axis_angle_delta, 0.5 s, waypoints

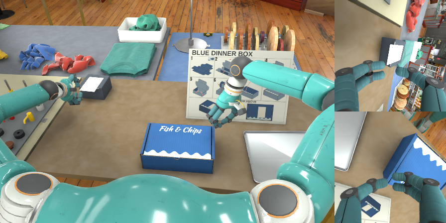R 513 -173 131, -6 20 -98, -52 83 20, 8, tips 0 -13 129, 12 12 131, -12 12 131. L 714 427 129, 81 -4 -59, 59 5 81, 20, tips 0 19 130, 12 -18 130, -12 -18 131. Base. Camera -196 -77 805, 75 10 -65, 9 -99 -5

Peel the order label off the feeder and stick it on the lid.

right position: 0.3 -0.2 -0.1; rotation: 0.24 0.40 -0.88 1.4; gripper: 0.7; thumb: 0.0 0.0 0.0; index: 0.0 0.0 0.0; middle: 0.0 0.0 -0.1
left position: 3.5 0.4 -2.9; rotation: 0.40 -0.89 0.22 7.4; gripper: 2.0; thumb: 0.0 -0.1 0.0; index: 0.0 0.0 0.0; middle: 0.0 0.1 0.0
base: 0.0 0.0 0.0
